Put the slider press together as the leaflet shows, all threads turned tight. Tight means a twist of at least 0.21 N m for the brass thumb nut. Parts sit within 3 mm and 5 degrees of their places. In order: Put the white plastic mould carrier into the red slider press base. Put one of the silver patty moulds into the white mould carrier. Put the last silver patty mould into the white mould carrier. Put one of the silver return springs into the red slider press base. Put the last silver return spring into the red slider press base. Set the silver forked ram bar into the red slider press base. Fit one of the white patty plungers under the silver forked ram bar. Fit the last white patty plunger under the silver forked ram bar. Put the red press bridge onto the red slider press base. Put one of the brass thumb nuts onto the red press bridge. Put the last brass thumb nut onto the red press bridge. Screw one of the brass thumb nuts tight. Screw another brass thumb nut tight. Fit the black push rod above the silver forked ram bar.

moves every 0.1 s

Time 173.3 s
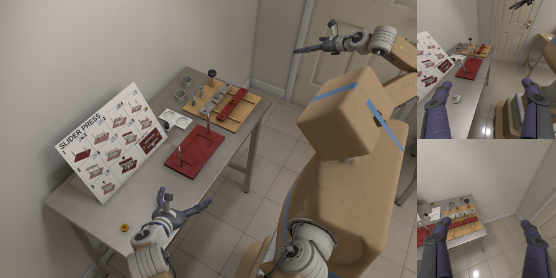C550 R601702542448551569581502559126t500426646i500574647e683686477 L482728385532542585595492468126t500575646i500426647e492715285

R501499499 L501499499
B502498501
B506492503
B512483506
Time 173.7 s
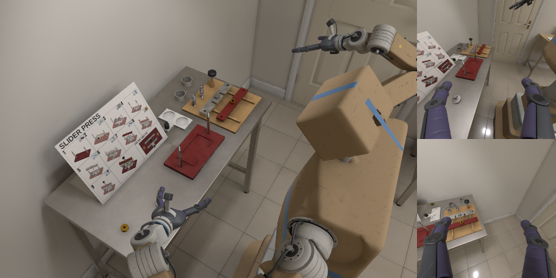C550 R599702544448551569580502560126t500426646i500574647e682686479 L481728386531542585595492469126t500575646i500426647e492715286

B519475509
B525468512
B530461515
B534455517
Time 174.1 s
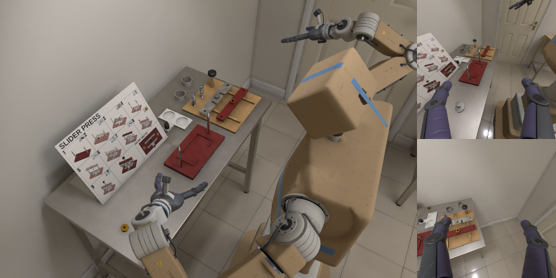C550 R591702560446551567578502562126t500426646i500574647e676686498 L479728399529542586596492472126t500575646i500426647e492716299

B538450518
B540448519
B541447520
B541446520
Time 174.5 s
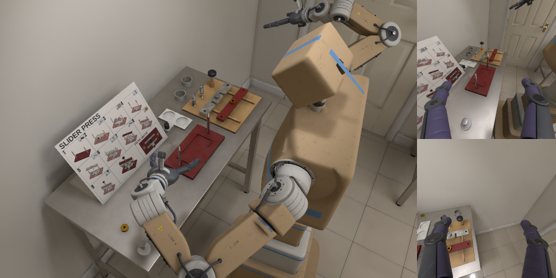C550 R574703591442551563574502567126t500426646i500574647e664686531 L472728423523542588597492478126t500575646i500426647e492715321

B541447520
B540448520
B536453517
B531459515
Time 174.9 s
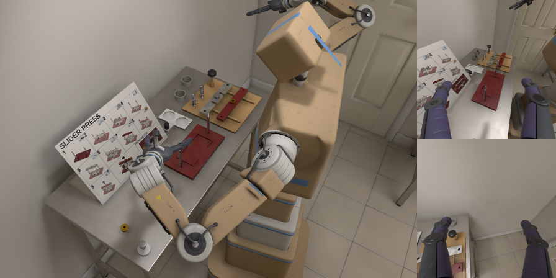C550 R559703614439551560571502571126t500426646i500574647e651686561 L466728441519542589598492483126t500575646i500426647e491715343

B527465513
B521473510
B515480508
B509488505
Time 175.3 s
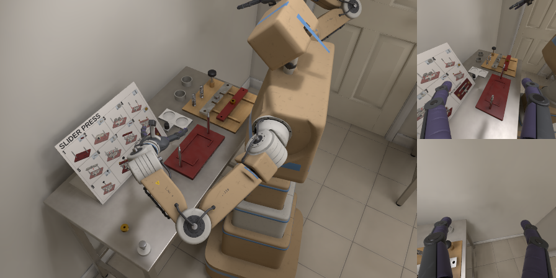C550 R548702629437551558568502573126t500426646i500574647e642686578 L461728452516542589599492487126t500575646i500426647e490715354

hold
hold
hold
hold
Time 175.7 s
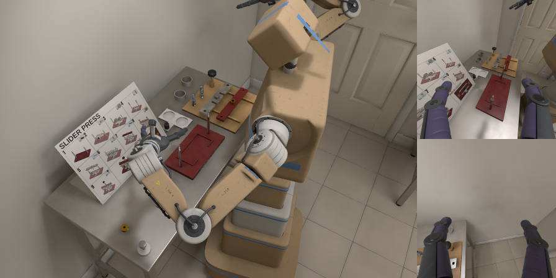C550 R548702629436551558568502573126t500426646i500574647e641686580 L461728452515542589599492487126t500575646i500426647e490715356

hold
R500500500
R496506497496499501500
R486518492489498502500e490505513
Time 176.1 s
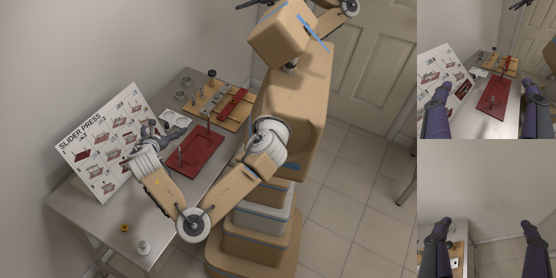C550 R546704628435553555567506574126t500426646i500574647e641686581 L461728453516542589599492487126t500575646i500426647e489715356

R474533485481498501500e481509526
R464546476474497500500e470511533
R458554466470497498500e463513536
R458559455467497494500e453513537
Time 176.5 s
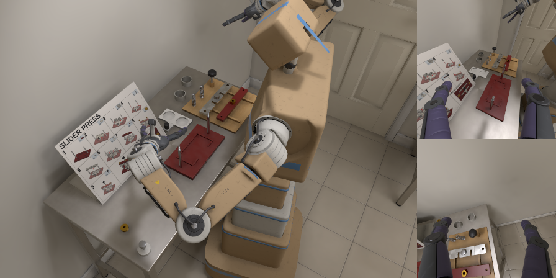C550 R530726616435570527565534568126t500426646i500574647e629691594 L461728453516542589599492487126t500575646i500426647e489716356

R463558447468497489500e446509534
R472554444472498485500e443506529
R481549445477499482500e442503524
R491539453483500481500
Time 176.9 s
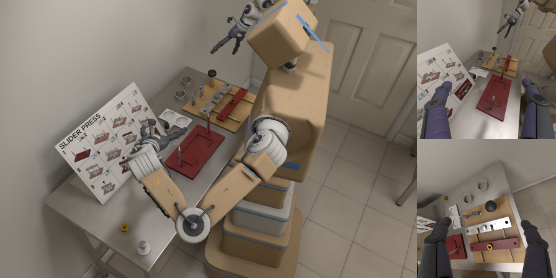C550 R519750593453588495573542554126t500426646i500574647e606694606 L461728453515542589599492487126t500575646i500426647e490715356

R498531462488501483500
R502522473493501486500
R503513484496501491500e477497503 Le499500501
R502504494
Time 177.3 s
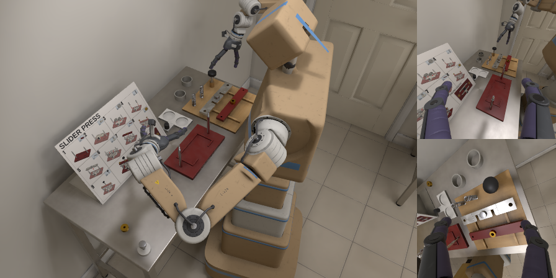C550 R519759583469594487580534549126t500426646i500574647e591694609 L461728453515542589599492487126t500575646i500426647e490715356

L502499499
R502499499
hold
Rt500503500i500497500 Lt500497500i500504500
R497499497499503499500t500512500i500488500 L500501496498502502500t500488500i500512500
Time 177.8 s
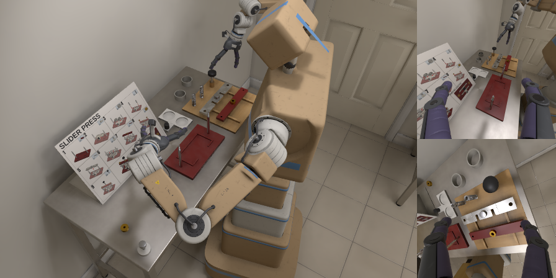C550 R519759582469594487580534549126t500426646i500574647e591693609 L461728453516542589599492487126t500574646i500426647e490715355

R493501492498507499500t500512500 L500503492495504505500t500488500i500512500
R485503485495514499500t500510499i500490499 L498506486491505510500t500490500i500511500e494483500
R477505477493519499500t500507500i500489500 L497509480486507514500t500493500i500511500e494475499
R470506471492523498500t500505500i500489500 L496511475483508517500t500495500i500511500e494469498
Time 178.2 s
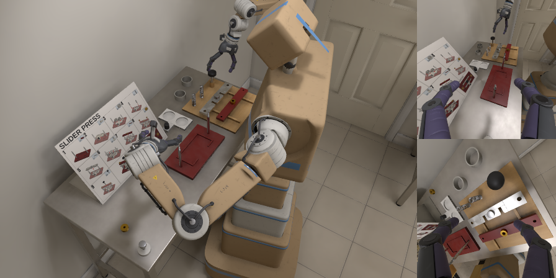C550 R513761577468594486589535531101t500441646i500558647e582693610 L460731447516555582598503479100t500559646i500443647e488709355

R467507469492524498500t500505500i500488500 L496512473482508518500t500495500i500511500e498470497
R466506466491525499500t500506500i500489500 L496513472481507518500t500494500i500511500e499472497
R466507465491525499500t500507500i500488500 L496513472481507518500t500493500i500511500e500476498
R464507465491524499500t500508500i500488500 L496513471481507517500t500492500i500511500e500480499
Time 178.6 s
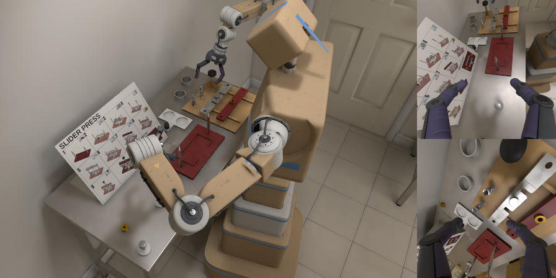C550 R500764565466593486594534498082t500447646i500545647e561693607 L457737437508575566593519468082t500553646i500455647e488697353

R463507465491524498500t500508500i500495500 L496514470480507517500t500492500i500505500e501482500
R463507465491525498500t500508500i500495500 L496516469479508516500t500492500i500504500e500483499
R464508465491524499500t500508500 L496516468480508515500t500492500e501487500
R465508466491524499500t500504500 L496517466480509514500t500493500e503486498
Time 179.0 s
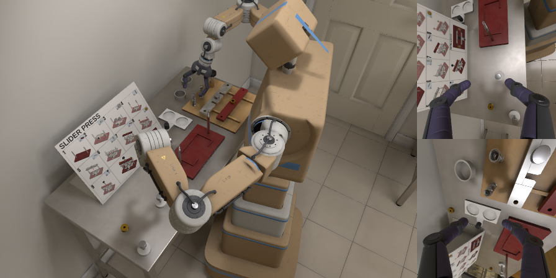C550 R481768548465593486586527457061t500459646i500536647e541696597 L454745421492592539580529448062t500541646i500463647e490691352

R464508466490525499500t500505499i500490498 L495520463479510514500t500497499i500510498e503488499
R466508468490524499500t500502500i500499500 L494522460479512513500t500498500i500501500e504490498
R467509469490524499500t500506499i500493499 L493523458480514511500t500499500e504495498
R470511472490524499500t500502500i500504500 L493524457481515509500e506498495
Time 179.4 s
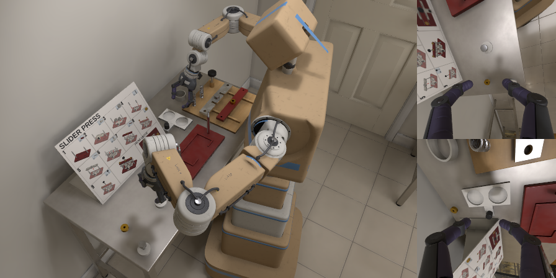C550 R466772533463592486565515426051t500464646i500531646e527700583 L450756403478597513564525427055t500537646i500466647e493687349

R474511476491524499500i500504500 L493525458483516507500e508502492
R479513481491523498500 L493527458484519507500e510507491
R485514487492521499500 L493528461485520507500
R491514494494515500500 L494526469486520508500
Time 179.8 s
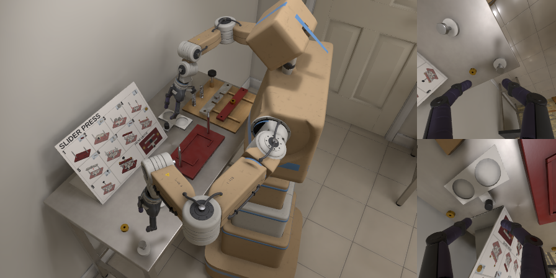C550 R456779525461591487537503407054t500465646i500535646e520706572 L446768385470595498539511409056t500537646i500464647e498690345

R496513499497507500500 L496523479487517509500
R499509501 L497520489490511508500
L498516496495506505500
L499509500
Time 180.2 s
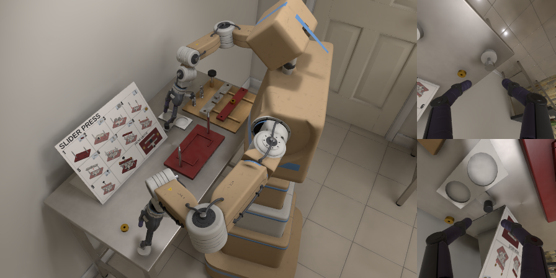C550 R454783524460591487531500405054t500465646i500535646e520709571 L444777378460591491521500402056t500537646i500464647e500694343

L501502500500500501500
L502499501
hold
hold
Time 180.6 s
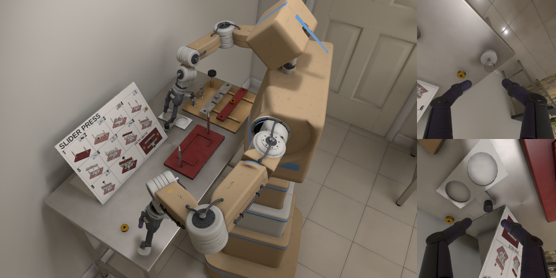C550 R454783524460591487531500405054t500465646i500535646e520709571 L444778378459591491521500402056t500537646i500464647e500694343

hold
R502498501
R503497501 L502497502
hold
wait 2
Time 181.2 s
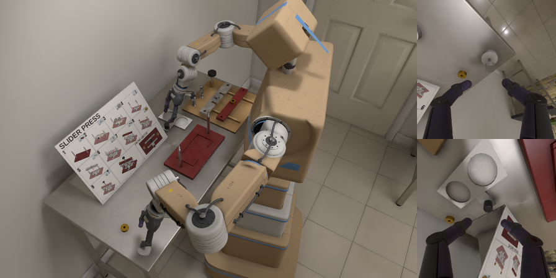C550 R455782524460591487531500405054t500465646i500535646e520708571 L444778379459591491521500402056t500537646i500464647e500694343

R501506500t500505500i500496500
R500514499
R500518498t500505500i500495500
R500518498t500504500i500496500
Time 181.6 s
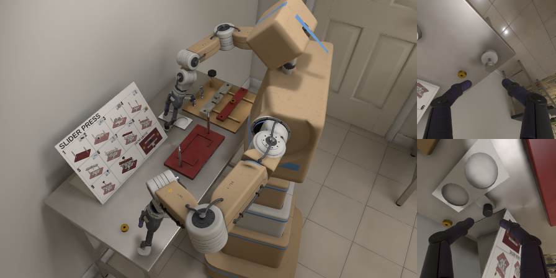C550 R454788524460591487531500405046t500469646i500531646e520711570 L444778379459591491521500402056t500537646i500464647e500694343

R499517498t500504500i500496500
R499515499t500504500i500496500
R500512500t500504500i500496500
R500509500t500504500i500496500
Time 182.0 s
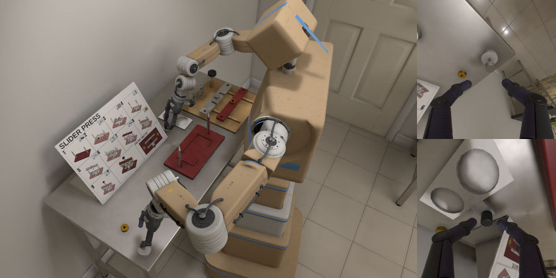C550 R453795523461591487531500405036t500474646i500527646e520715567 L444778379459591491521500402056t500537646i500464647e500694343

R501504501t500504500i500496500
Rt500504500i500496500
R502499501t500504500i500496500
Rt500504500i500496500
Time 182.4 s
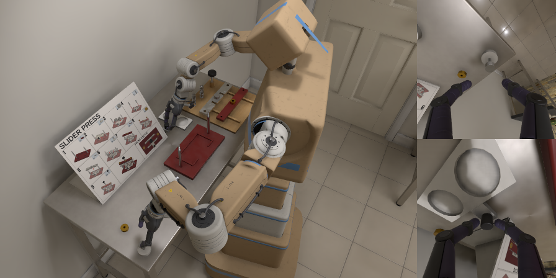C550 R453796523460591487531500405027t500479646i500522646e520716567 L444778379459591491521500402056t500537646i500464647e500694343

Rt500504500i500496500
Rt500504500i500496500
Rt500499500i500499500
Rt500508497i500487496
Rt500518492i500474488
Rt500525488i500465481
R501497500t500524488
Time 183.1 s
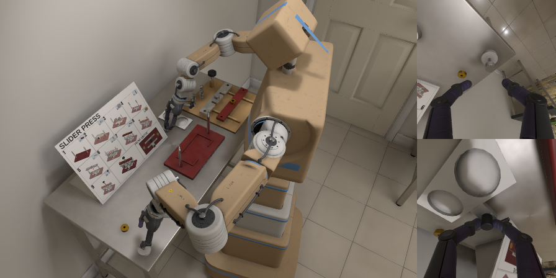C550 R453796523460591487531500405017t500484645i500517646e520716567 L444778379459591491521500402056t500537646i500464647e500694343

R501489501t500524488
R503480500500498500500t500524488
R510477498500491501500
R519478493500483501500
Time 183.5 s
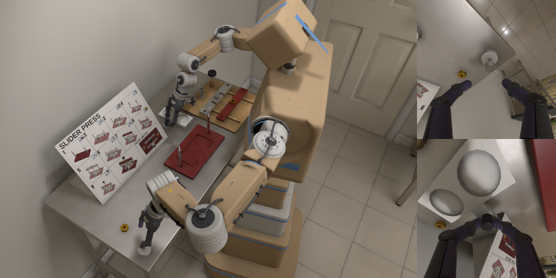C550 R456789522461591484540501408017t500484645i500517646e520713570 L444778379459591491521500402056t500537646i500464647e500694343

R528481486501478501500
R534484479502475501500
R535486472502473501500
R532488469502472501500e495490495
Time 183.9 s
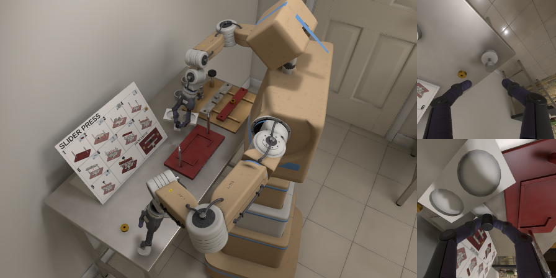C550 R469783511467590473570504429017t500484645i500517646e522710575 L444778379459591491521500402056t500537646i500464647e500694343

R529490467502472500500
R524491467501474499500
R523492467499473498500
R522493468498473498500
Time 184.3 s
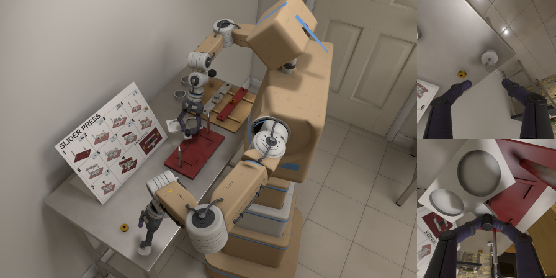C550 R478780498479591464591504458017t500484645i500517646e519706570 L444778379459591491521500402056t500537646i500464647e500694343

R523494470497474498500
R525495472497474497500
R528496476496474497500
R529497480496474498500
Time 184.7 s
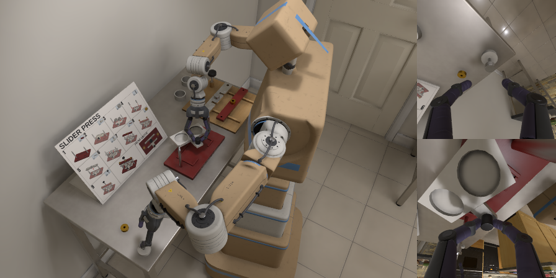C550 R491778485501589455600499500017t500484645i500517646e516706564 L444778379459591491521500402056t500537646i500464647e500694343

R529501485496475498500
R526505489496477498500
R516509495497484499500
R508510499499491500500
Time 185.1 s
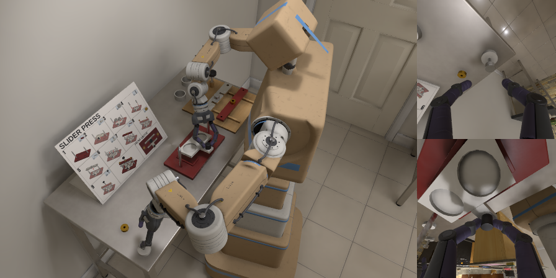C550 R499782480516587453596498529017t500484645i500517646e515707560 L444778379459591491521500402056t500537646i500464647e500694343

R503507501500496500500
hold
hold
hold
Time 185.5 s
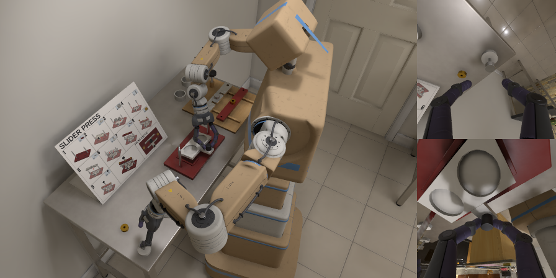C550 R500783480518587453595498531017t500484645i500517646e514708559 L444778379459591491521500402056t500537646i500464647e500694343

R502499500501500501500
R502501499503500502500
R501503499505499503500
R501504499505499503500
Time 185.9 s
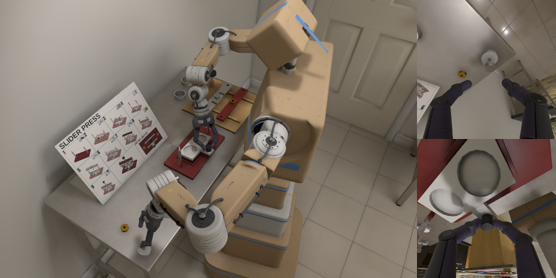C550 R500784480515589458595499532017t500484645i500517646e514707556 L444778379459591491521500402056t500537646i500464647e500694343

R501504500
R502504500501500501500
R502504501
R501504501
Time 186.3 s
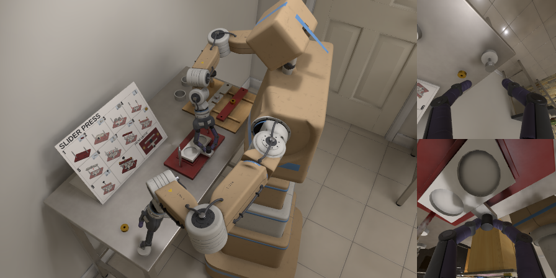C550 R500787480515590460595499532017t500484645i500517646e513708555 L444778379459591491521500402056t500537646i500464647e500694343

R501502502
R501500503
R501499503
R501499503
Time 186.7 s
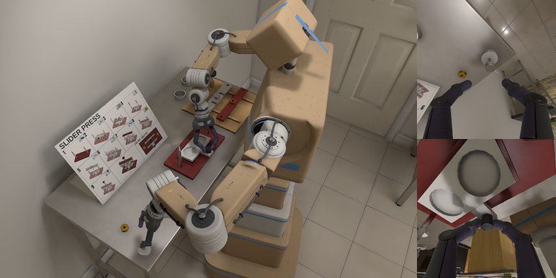C550 R499788481515590459595499532017t500484645i500517646e513709555 L444778379459591491521500402056t500537646i500464647e500694343

R502500502502500501500
R502502500503500502500
R502504499504500503500
R502504500504500503500
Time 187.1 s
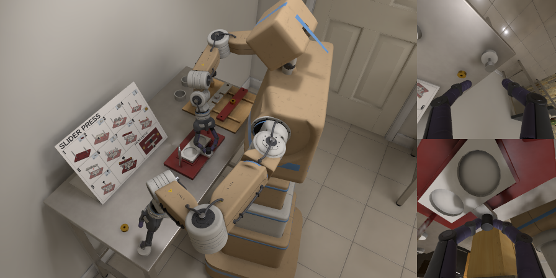C550 R500789480512592464595500532017t500484645i500517646e513709553 L444778379459591491521500402056t500537646i500464647e500694343

R503504500504500503500
R502504500
R502503500501500501500
R502501500
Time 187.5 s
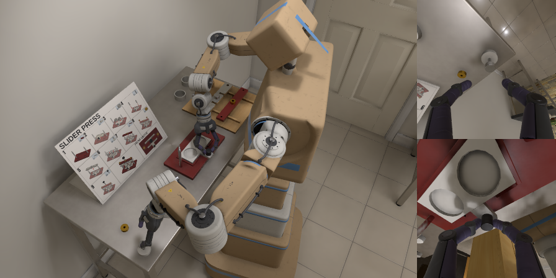C550 R500791480510594466595501532017t500484645i500517646e513709551 L444778379459591491521500402056t500537646i500464647e500694343

hold
hold
R501494500499500500500
R501489501498500499500
R501486501497500498500
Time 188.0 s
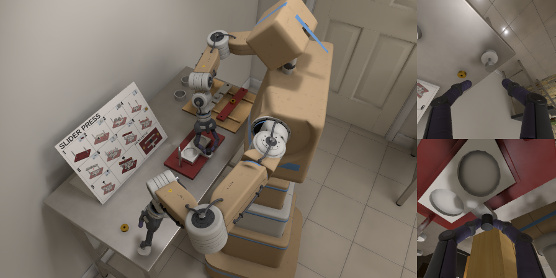C550 R500789480511593465595501532017t500484645i500517646e513708552 L444778379459591491521500402056t500537646i500464647e500694343

R501485500496500498500
R501485500496500498500
R501486500497500498500
R500491501498500498500
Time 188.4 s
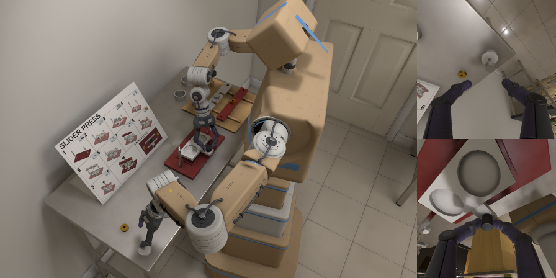C550 R500784480513591461595500532017t500484645i500517646e513706555 L444778379459591491521500402056t500537646i500464647e500694343

hold
hold
hold
R502500500
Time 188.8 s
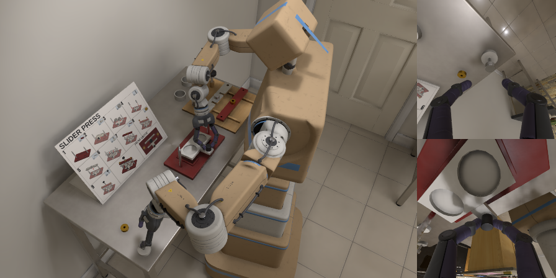C550 R500783480515590460595499532017t500484645i500517646e513706555 L444778379459591491521500402056t500537646i500464647e500694343

R502502500500500501500
R502504501
R501505501
R501504501
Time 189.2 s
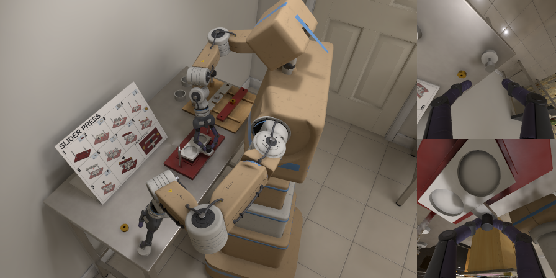C550 R500785480514590460595499532017t500484645i500517646e513707555 L444778379459591491521500402056t500537646i500464647e500694343

R501504501
R501504501
R502503501
R502501502
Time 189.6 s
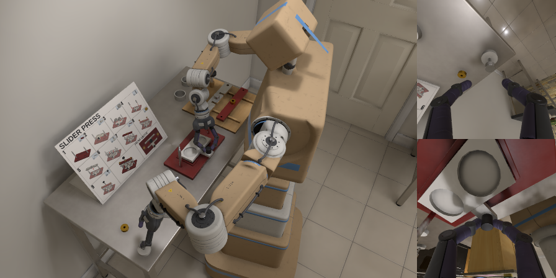C550 R500787480514590460595499532017t500484645i500517646e513709555 L444778379459591491521500402056t500537646i500464647e500694343

R501499503
R500498504
R501499503501500501500
R502502501503500502500
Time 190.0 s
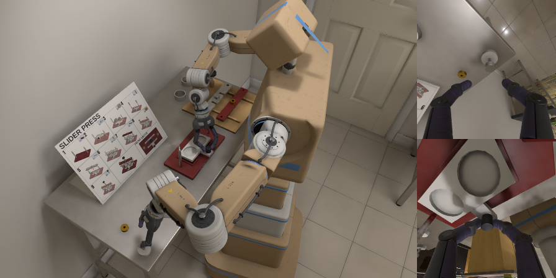C550 R499788481514591460595499532017t500484645i500517646e514709555 L444778379459591491521500402056t500537646i500464647e500694343

R502504499504500503500
R502504499504500503500
R503504499504500503500
R502504499503500502500
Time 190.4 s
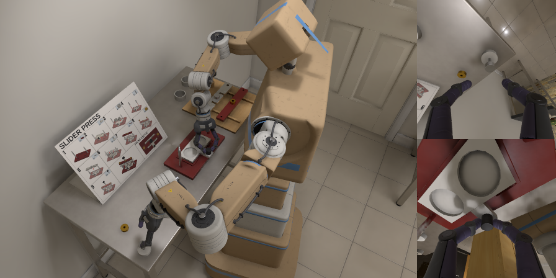C550 R500790480511593465595501532017t500484645i500517646e513709552 L444778379459591491521500402056t500537646i500464647e500694343

R502504500502500501500
R502502500501500501500
hold
hold
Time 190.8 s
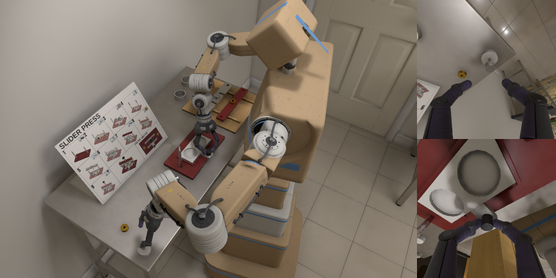C550 R500791480510594467595502532017t500484645i500517646e513709551 L444778379459591491521500402056t500537646i500464647e500694343

R502495500499500500500
R502489501498500499500
R501486501497500498500
R500485500496500498500
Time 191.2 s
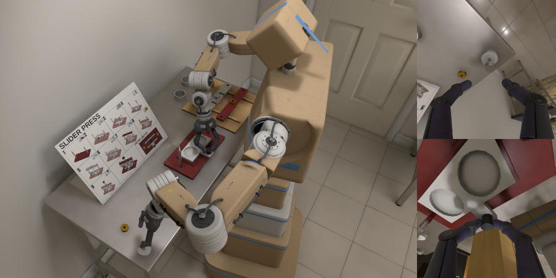C550 R500788480511593465595501532017t500484645i500517646e513708552 L444778379459591491521500402056t500537646i500464647e500694343

R500485500496500497500
R501486501496500498500e499492504
R501491501
hold
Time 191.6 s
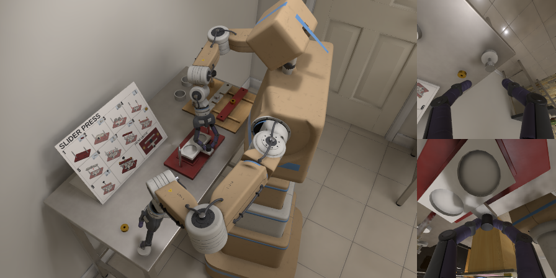C550 R500783480514591460595500532017t500484645i500517646e513705555 L444778379459591491521500402056t500537646i500464647e500694343

hold
R501499501500500499500
R501501501
R502503500
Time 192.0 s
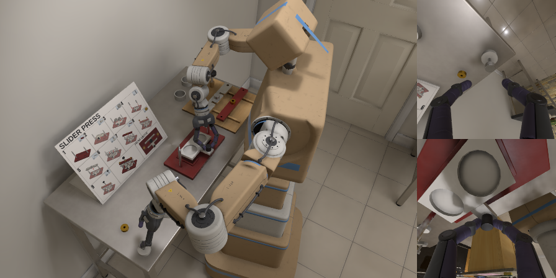C550 R500784480515590460595499532017t500484645i500517646e513706555 L444778379459591491521500402056t500537646i500464647e500694343

R502504500
R501505501
R501505501
R502504501
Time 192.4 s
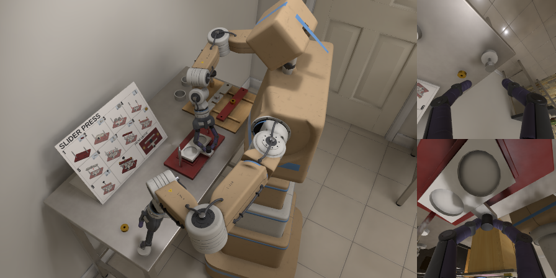C550 R500786480515590460595499532017t500484645i500517646e513707554 L444778379459591491521500402056t500537646i500464647e500694343

R502503501
R501502502
R501500503
R501499504
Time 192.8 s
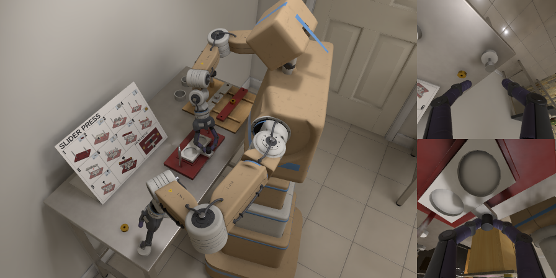C550 R500788480515590460595499532017t500484645i500517646e513708554 L444778379459591491521500402056t500537646i500464647e500694343

hold
R501500502502500501500
R502502500503500503500
R502504499504500503500
